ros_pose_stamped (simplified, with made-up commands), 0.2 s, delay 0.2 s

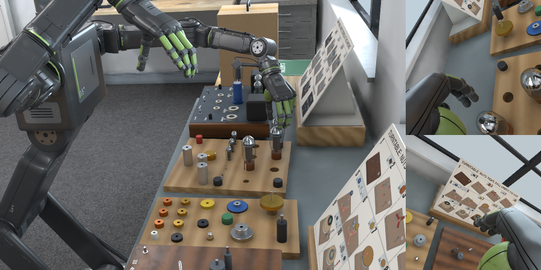R 422 -339 452, -1 0 -100, 97 -26 -1, 96, tips 15 -12 123, 21 106 124, 4 106 125, -13 107 122, -28 104 102. L 638 85 147, 0 0 -100, -49 87 0, 57, tips 15 -11 124, 24 -83 126, 6 -82 125, -10 -40 66, -22 -40 59. Base. Camera 650 -1253 735, -16 89 -42, 99 14 -7
right_pose: {position: {x: 0.4220, y: -0.3385, z: 0.4524}, orientation: {x: -0.794, y: -0.609, z: 0.002, w: 0.002}}
right_gripper: {position: 0.0960}
right_thumb: {thumb_x: 0.0150, thumb_y: -0.0120, thumb_z: 0.1231}
right_index: {index_x: 0.0211, index_y: 0.1056, index_z: 0.1242}
right_middle: {middle_x: 0.0040, middle_y: 0.1063, middle_z: 0.1253}
right_ring: {ring_x: -0.0125, ring_y: 0.1067, ring_z: 0.1216}
right_little: {little_x: -0.0281, little_y: 0.1044, little_z: 0.1022}
left_pose: {position: {x: 0.6380, y: 0.0847, z: 0.1468}, orientation: {x: 0.256, y: -0.967, z: 0.001, w: 0.002}}
left_gripper: {position: 0.0567}
left_thumb: {thumb_x: 0.0151, thumb_y: -0.0108, thumb_z: 0.1240}
left_index: {index_x: 0.0236, index_y: -0.0826, index_z: 0.1256}
left_middle: {middle_x: 0.0063, middle_y: -0.0824, middle_z: 0.1254}
left_ring: {ring_x: -0.0095, ring_y: -0.0399, ring_z: 0.0660}
left_little: {little_x: -0.0218, little_y: -0.0395, little_z: 0.0590}
base: {forward: 0.0000, left: 0.0000, turn_left: 0.000}

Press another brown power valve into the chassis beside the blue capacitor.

right_pose: {position: {x: 0.4224, y: -0.3386, z: 0.4522}, orientation: {x: -0.794, y: -0.608, z: 0.002, w: 0.001}}
left_pose: {position: {x: 0.6388, y: 0.0839, z: 0.1065}, orientation: {x: 0.256, y: -0.967, z: 0.001, w: 0.002}}
left_gripper: {position: 0.0569}
left_thumb: {thumb_x: 0.0153, thumb_y: -0.0109, thumb_z: 0.1240}
left_index: {index_x: 0.0235, index_y: -0.0828, index_z: 0.1256}
left_middle: {middle_x: 0.0058, middle_y: -0.0833, middle_z: 0.1253}
left_ring: {ring_x: -0.0096, ring_y: -0.0398, ring_z: 0.0659}
left_little: {little_x: -0.0217, little_y: -0.0395, little_z: 0.0591}
base: {forward: -0.0001, left: 0.0001, turn_left: 0.000}
